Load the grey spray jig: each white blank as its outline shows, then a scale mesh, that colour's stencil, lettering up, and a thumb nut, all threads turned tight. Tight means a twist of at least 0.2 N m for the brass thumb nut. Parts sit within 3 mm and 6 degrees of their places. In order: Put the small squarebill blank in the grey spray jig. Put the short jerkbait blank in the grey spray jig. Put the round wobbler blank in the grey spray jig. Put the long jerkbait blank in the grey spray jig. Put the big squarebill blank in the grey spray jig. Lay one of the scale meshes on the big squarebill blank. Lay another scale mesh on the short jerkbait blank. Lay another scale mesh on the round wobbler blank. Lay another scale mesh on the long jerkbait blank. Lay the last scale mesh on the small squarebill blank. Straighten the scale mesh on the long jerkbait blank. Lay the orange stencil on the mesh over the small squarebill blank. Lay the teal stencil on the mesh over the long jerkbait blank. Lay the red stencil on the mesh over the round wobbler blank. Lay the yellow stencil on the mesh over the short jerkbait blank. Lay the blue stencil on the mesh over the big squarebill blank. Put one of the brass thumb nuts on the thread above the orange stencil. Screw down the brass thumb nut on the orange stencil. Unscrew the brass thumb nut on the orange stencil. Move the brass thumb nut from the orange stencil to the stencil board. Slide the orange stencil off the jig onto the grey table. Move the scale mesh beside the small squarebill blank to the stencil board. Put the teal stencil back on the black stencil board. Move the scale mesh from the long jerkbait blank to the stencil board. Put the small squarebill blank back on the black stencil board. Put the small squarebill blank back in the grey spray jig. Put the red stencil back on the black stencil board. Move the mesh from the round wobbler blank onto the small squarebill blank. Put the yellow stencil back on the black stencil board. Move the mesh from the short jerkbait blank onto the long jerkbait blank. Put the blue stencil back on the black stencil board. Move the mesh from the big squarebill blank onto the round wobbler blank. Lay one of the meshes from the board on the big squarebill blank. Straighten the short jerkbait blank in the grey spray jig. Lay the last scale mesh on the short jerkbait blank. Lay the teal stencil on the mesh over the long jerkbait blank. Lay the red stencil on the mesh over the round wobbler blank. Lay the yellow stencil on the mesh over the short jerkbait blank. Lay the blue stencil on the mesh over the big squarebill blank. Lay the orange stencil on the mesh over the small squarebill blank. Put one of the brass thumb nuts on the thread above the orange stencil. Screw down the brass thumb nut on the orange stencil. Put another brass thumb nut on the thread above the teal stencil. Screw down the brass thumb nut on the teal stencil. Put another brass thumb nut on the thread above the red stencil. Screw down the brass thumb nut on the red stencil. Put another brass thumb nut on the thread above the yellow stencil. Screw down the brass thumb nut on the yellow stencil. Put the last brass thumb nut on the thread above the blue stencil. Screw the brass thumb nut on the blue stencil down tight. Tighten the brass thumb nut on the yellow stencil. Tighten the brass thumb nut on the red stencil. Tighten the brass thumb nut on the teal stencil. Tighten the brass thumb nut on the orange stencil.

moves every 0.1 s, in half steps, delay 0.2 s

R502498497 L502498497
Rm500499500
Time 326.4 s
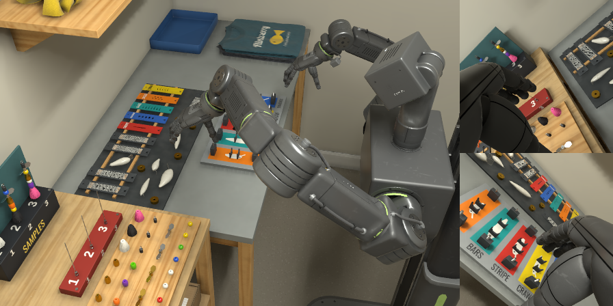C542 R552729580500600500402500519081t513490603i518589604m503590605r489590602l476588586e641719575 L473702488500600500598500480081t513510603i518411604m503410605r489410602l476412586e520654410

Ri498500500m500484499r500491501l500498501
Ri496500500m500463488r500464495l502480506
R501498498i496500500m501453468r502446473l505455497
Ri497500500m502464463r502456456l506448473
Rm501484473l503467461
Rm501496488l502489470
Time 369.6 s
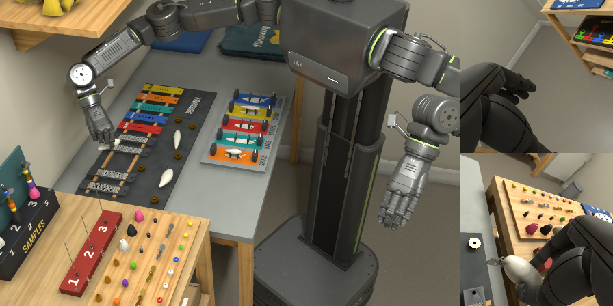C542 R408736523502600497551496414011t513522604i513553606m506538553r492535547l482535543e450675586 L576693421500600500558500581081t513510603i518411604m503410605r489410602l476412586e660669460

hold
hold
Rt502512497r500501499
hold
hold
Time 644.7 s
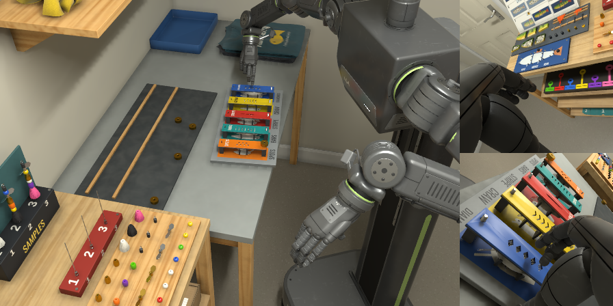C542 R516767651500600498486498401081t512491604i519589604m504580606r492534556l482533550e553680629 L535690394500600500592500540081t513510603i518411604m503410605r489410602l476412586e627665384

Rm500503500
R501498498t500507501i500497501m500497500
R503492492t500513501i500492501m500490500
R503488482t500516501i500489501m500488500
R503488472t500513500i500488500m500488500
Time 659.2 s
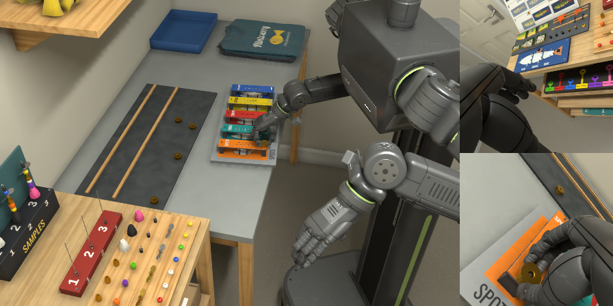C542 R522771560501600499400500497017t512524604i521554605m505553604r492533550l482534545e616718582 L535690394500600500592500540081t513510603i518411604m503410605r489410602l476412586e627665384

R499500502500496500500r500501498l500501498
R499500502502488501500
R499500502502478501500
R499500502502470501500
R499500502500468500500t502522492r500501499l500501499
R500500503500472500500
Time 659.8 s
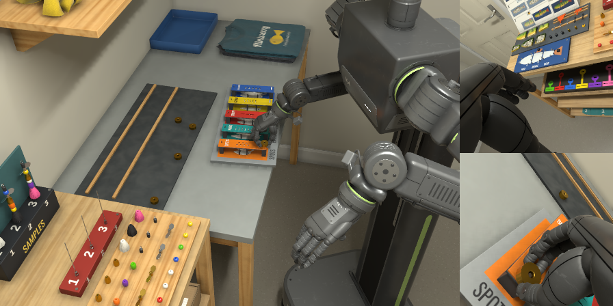C542 R522771560500600500401500487017t514523604i521554605m505552604r492534549l482535543e614717588 L535690394500600500592500540081t513510603i518411604m503410605r489410602l476412586e627665384

R500500503500480500500
R502500501500488500500
Rt498522492i497488496r499501499
hold
hold
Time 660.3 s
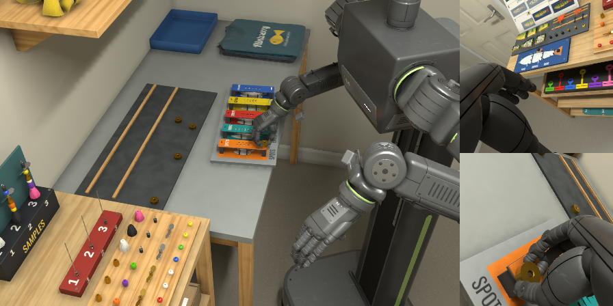C542 R522771560500600500404500473017t516524604i521554605m505552604r492535547l482535543e611714596 L535690394500600500592500540081t513510603i518411604m503410605r489410602l476412586e627665384

R499500502500492500500
R499500502500486500500t496521492
R499500502500482500500
R499500502500480500500
hold
Rt495521492m500494498
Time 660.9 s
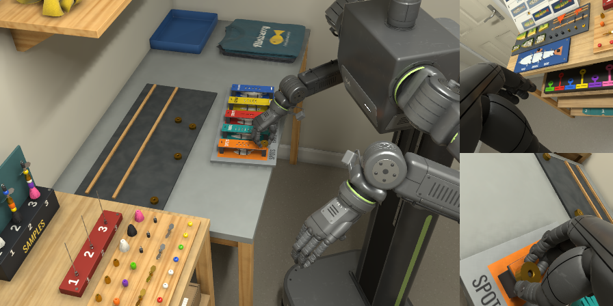C542 R522771560500600500406500466017t516524604i520554605m505552604r491536547l482536543e608712602 L535690394500600500592500540081t513510603i518411604m503410605r489410602l476412586e627665384

hold
hold
R500500500498494499500t494521492
R500500500498488499500
R499500502500484500500
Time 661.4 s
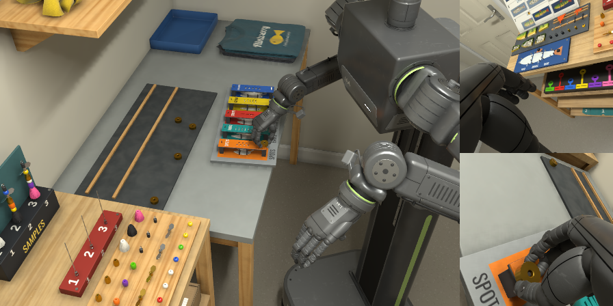C542 R522771560500600500408500461017t516524604i520554605m504551604r491536547l482536543e607711604 L535690394500600500592500540081t513510603i518411604m503410605r489410602l476412586e627665384

R499500502500486500500t493521492
R500500500500490500500
R500500500500494500500t492521492m501495498
hold
hold
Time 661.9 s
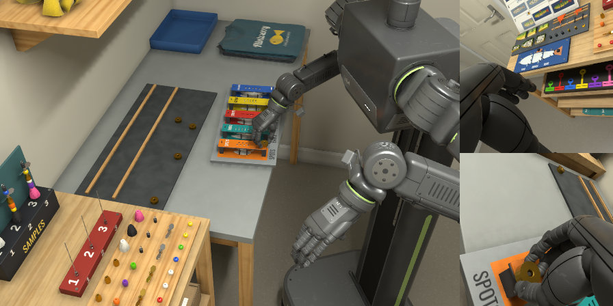C542 R522771560500600500411500454017t515524604i520554605m504551604r491536547l482536543e604709608 L535690394500600500592500540081t513510603i518411604m503410605r489410602l476412586e627665384

R499500502500492500500
R499500502500486500500t492521492
R499500502500480500500
R500500503500480500500
R500500503500486500500
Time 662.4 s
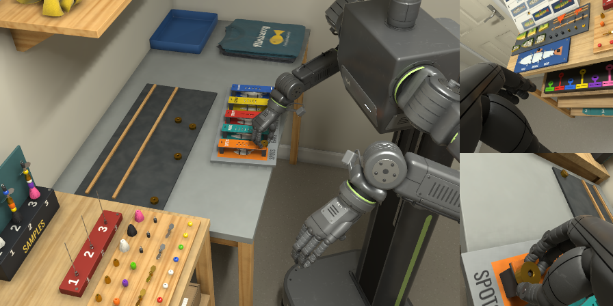C542 R522771560500600500414500448017t512524604i520554605m505552605r491536547l482536543e601707611 L535690394500600500592500540081t513510603i518411604m503410605r489410602l476412586e627665384

hold
R499500504500496500500t498520492m500493497
hold
hold
hold
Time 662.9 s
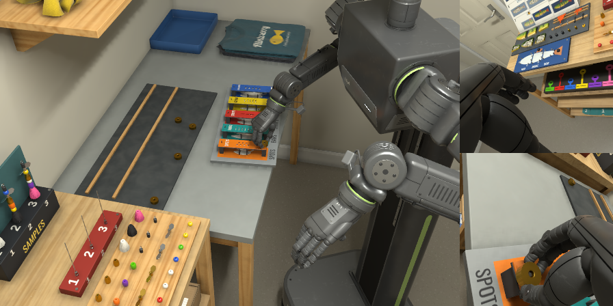C542 R522771560500600500418500443017t509524604i520554605m505553605r491536547l482536543e599705614 L535690394500600500592500540081t513510603i518411604m503410605r489410602l476412586e627665384

R500500503500500500500t500520493
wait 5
Rt501520493i498487495
hold
Rt501514496i498491497m500495498
R499500502498500499500t500504499i499498500m500498500
Rt499499500i499501500m500501500
R499500502498498499500t499499500i500501500m500502500
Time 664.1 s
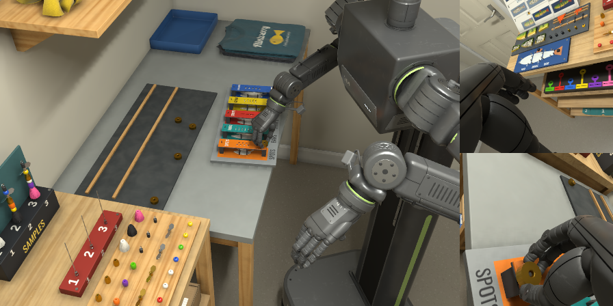C542 R522771560500600500418500443017t510524604i521554605m505553605r491536547l482536543e599705614 L535690394500600500592500540081t513510603i518411604m503410605r489410602l476412586e627665384

Rt499499500i500502500m500502500
Rt499498500i500502500m500503500
Rt500495500i500505500m500506500r500500501l500500501
Rt502495500i499504500r500499503l500499503
Rt502497500
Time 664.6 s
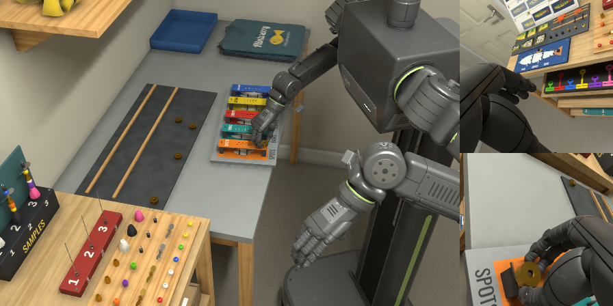C542 R521771560501600499418500442024t510521604i521558605m505556605r491536547l482536543e598705615 L535690394500600500592500540081t513510603i518411604m503410605r489410602l476412586e627665384

Rt502499500m501502500r500499505l501498505
Rt502501500i500499500m501500500r500498505l501498505
Rt501505500i500495500m500496500r500499505
R503498500500502500500t501506500
Rt500504500i500495500m500496500
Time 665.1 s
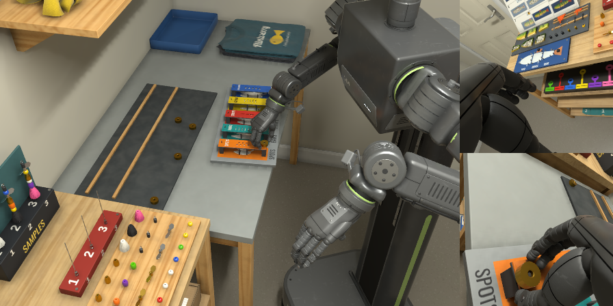C542 R521771560501600499418500442031t512517604i520561605m505561605r491534553l482533549e598705615 L535690394500600500592500540081t513510603i518411604m503410605r489410602l476412586e627665384

Rt500503500i500495500m500496500
Rt500498500i500497500m500496500
Rt500499500i500498499m500500501
R502500501500496500500t501509498i499495498m500497499r500500499l500500499
R502500501502488501500t502518495i499490497m500493497r500500497l500500498
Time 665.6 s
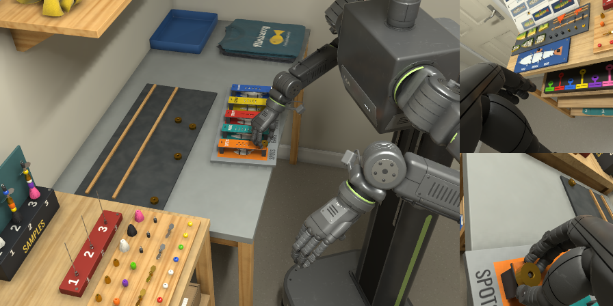C542 R522771560501600499418500443022t512521604i520555606m505555605r491534555l482533550e599705614 L535690394500600500592500540081t513510603i518411604m503410605r489410602l476412586e627665384

R502500501502478501500t502523492i498488496m500490495l501500498
R499498502502470501500t502521493i498488496l501501498
R499498502500468500500t502521493i498487496m500489496r500500498l501501498
R500498500500472500500t501521493r500500498
R500498500498480499500m499490496r500500498l500500498
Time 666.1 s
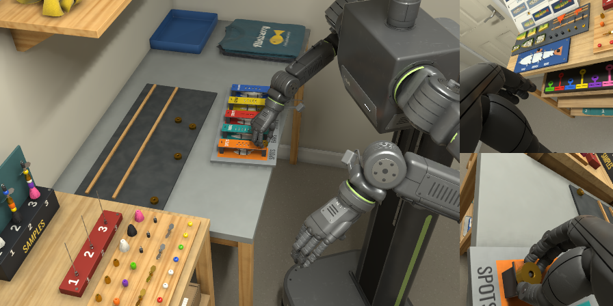C542 R522771560500600500428500431018t515524604i520554605m505554604r491534552l482533547e591700620 L535690394500600500592500540081t513510603i518411604m503410605r489410602l476412586e627665384

Rt498522492i498488496m499491496r500500498l500500498
hold
Rr500501498l500500498
hold
hold
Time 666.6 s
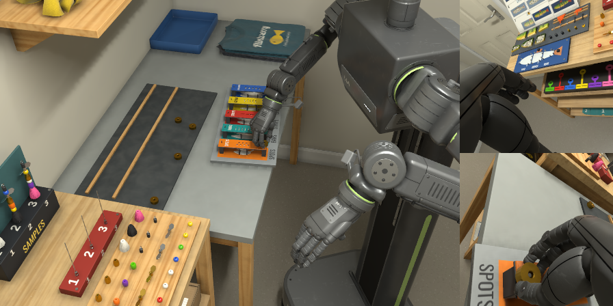C542 R522771560501600499434500425017t515524604i520553605m504553605r492534549l482534544e586697624 L535690394500600500592500540081t513510603i518411604m503410605r489410602l476412586e627665384

hold
Rt497522492r500501499l500501499
hold
R502498501
hold
Rt496521492r500501499l500501500
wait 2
R500498500500492500500
R500498500500486500500
R499498502500480500500
R499498502499480502500t495521492m501491496
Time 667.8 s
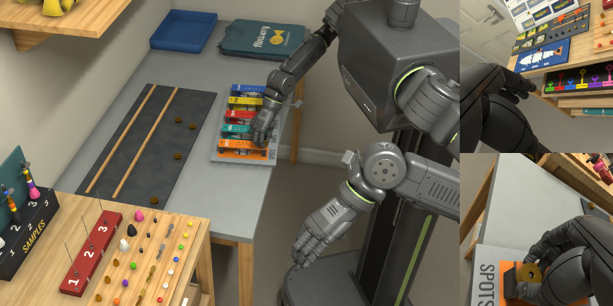C542 R522771560501600500436500423017t514524604i520553605m504553605r492536547l481535543e584696625 L535690394500600500592500540081t513510603i518411604m503410605r489410602l476412586e627665384

hold
R499498502500492500500
hold
hold
hold
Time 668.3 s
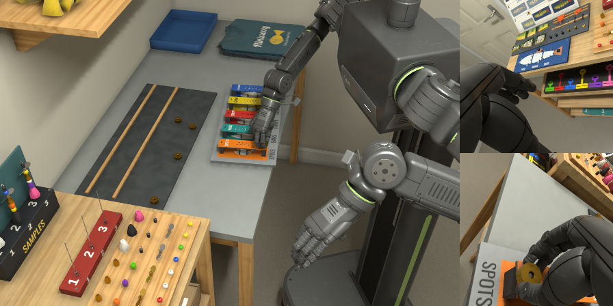C542 R522770560501600499443500418017t513524604i521553605m506554605r492536547l481535543e579692627 L535690394500600500592500540081t513510603i518411604m503410605r489410602l476412586e627665384

R500498500499488502500t496520493i498490497m499492497
R500498500499476502500t495518494i498491497m500493497
R500498500500462500500t496516494i498492497
R499498502500454500500t497515495i499493498m500493498
R499498502502448501500t498514496i499494499m500494498
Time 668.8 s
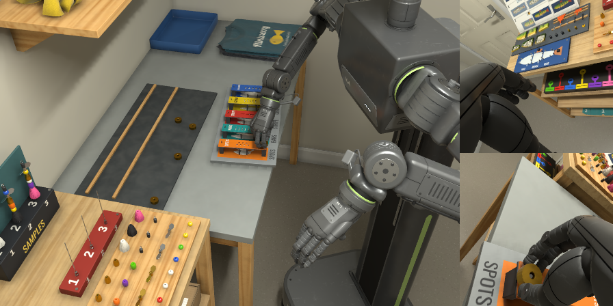C542 R522770560500600499453499412017t511524604i520552605m506555605r492536547l481535543e572688629 L535690394500600500592500540081t513510603i518411604m503410605r489410602l476412586e627665384

R498498503502448501500i499495499
R499498502500452500500
R499498502498458499500t499513496
R499498502497458500500t499511496m499494498
R497498500499454502500t499511497i499495498m499495498
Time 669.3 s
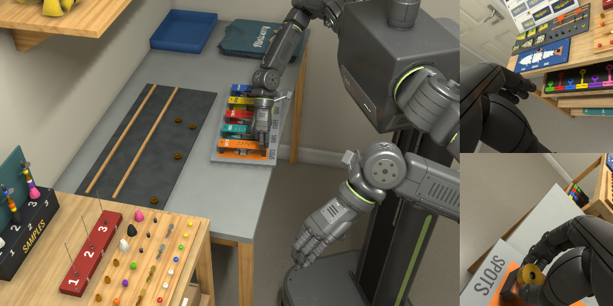C542 R522770560500600500487500401018t511524604i520553605m506555605r492536547l481535543e560683630 L535690394500600500592500540081t513510603i518411604m503410605r489410602l476412586e627665384

R498498499500444500500
R498498499500432500500t499513497i499494498m500494498
R498498499500424500500
R498498499500422500500
R498498499500420500500
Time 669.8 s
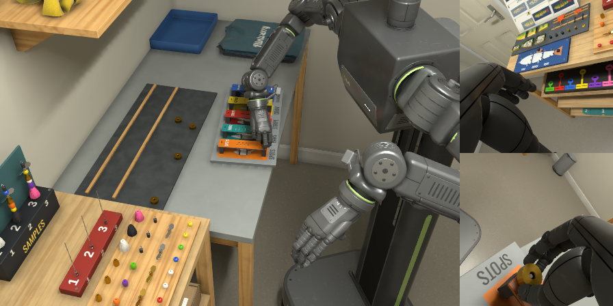C542 R522770560500600500529500404018t511524604i520553605m506555605r492536547l481535543e557690626 L535690394500600500592500540081t513510603i518411604m503410605r489410602l476412586e627665384

R498498499500422500500
R498498499500430500500e459526472
R498498499500444500500t500511496e458512479
R498498499500464500500
Rt500510497
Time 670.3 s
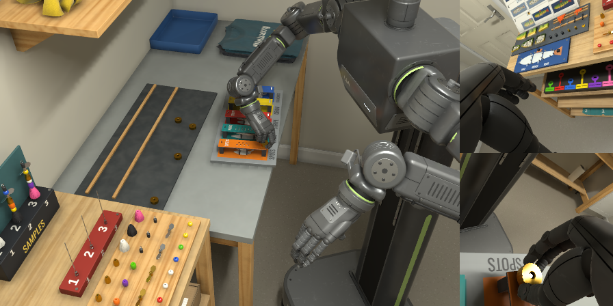C542 R522770560500600500573500432018t511524604i521553605m506555605r492536547l481535543e550696621 L535690394500600500592500540081t513510603i518411604m503410605r489410602l476412586e627665384

Rt499512497
Rt499512496
Rt499513496i498493497
Rm499493497
Rt499506498i499496499m500496499
R501498498500498500500t500499500i501500500m501500500e493494500
R501498498500514500500t500499500i501501500m500501500e498486506
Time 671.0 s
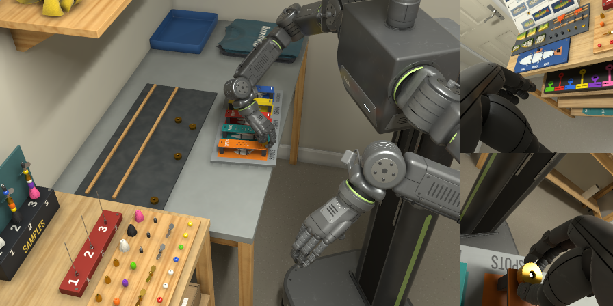C542 R522770560500600500578500438018t512524604i520554605m505555605r492536547l481535543e548697620 L535690394500600500592500540081t513510603i518411604m503410605r489410602l476412586e627665384

R501498498500542500500t500499500i500501500m500502500
R503500500500578500500t500498500i500502500m500502500
R504500501500610500500t500497500i499502500m500503500
R503500502499624502500t500493500i499508500m500505500r500499503l501498502
R500498503499624502500t500495500i499506500l500499502
